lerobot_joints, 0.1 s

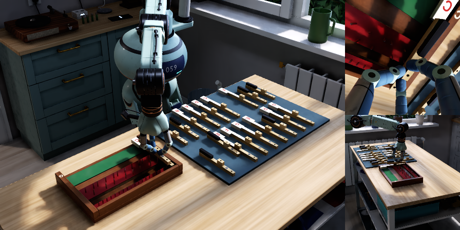R joints 40 82 14 4 86 -131, 520 -444 82, -8 8 -99, 0 100 8, 10, tips 0 -3 144, 16 6 146, -17 7 146. Torso joints 306. Base. Camera 1351 -1066 837, -65 55 -52, 65 76 -1
{"j1.pos": 39.9, "j2.pos": 82.4, "j3.pos": 13.9, "j4.pos": 4.3, "j5.pos": 85.8, "j6.pos": -130.6, "grip.pos": 7, "thumb_x.pos": 0.0, "thumb_y.pos": -3.2, "thumb_z.pos": 144.0, "index_x.pos": 16.4, "index_y.pos": 6.1, "index_z.pos": 145.9, "middle_x.pos": -17.2, "middle_y.pos": 6.7, "middle_z.pos": 145.9, "t1.pos": 306.1, "forward.pos": 0.0, "left.pos": 0.0, "turn_left.pos": 0.0}

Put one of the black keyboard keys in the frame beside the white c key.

{"j1.pos": 39.9, "j2.pos": 83.6, "j3.pos": 12.2, "j4.pos": 4.3, "j5.pos": 86.2, "j6.pos": -130.6, "grip.pos": 0, "thumb_x.pos": 0.0, "thumb_y.pos": -2.7, "thumb_z.pos": 143.7, "index_x.pos": 7.6, "index_y.pos": 5.1, "index_z.pos": 142.9, "middle_x.pos": -9.2, "middle_y.pos": 4.8, "middle_z.pos": 142.9, "t1.pos": 306.3, "forward.pos": -0.1, "left.pos": 0.0, "turn_left.pos": 0.0}
